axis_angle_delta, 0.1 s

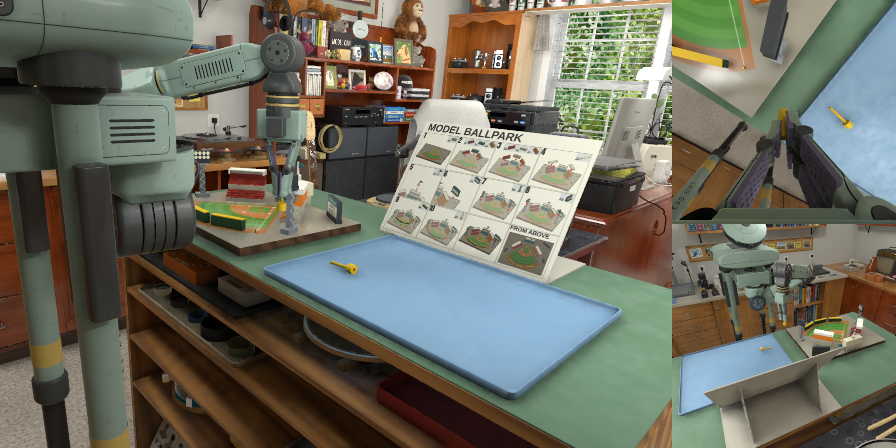R 518 65 146, 0 0 -100, 59 -81 1, 4. Base. Camera -66 -699 349, 67 69 -27, 73 -68 5

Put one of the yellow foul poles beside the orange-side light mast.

position: 0.8 6.2 -0.1; rotation: 0.02 0.02 1.00 7.7; gripper: 0.0
base: 0.0 0.0 0.0
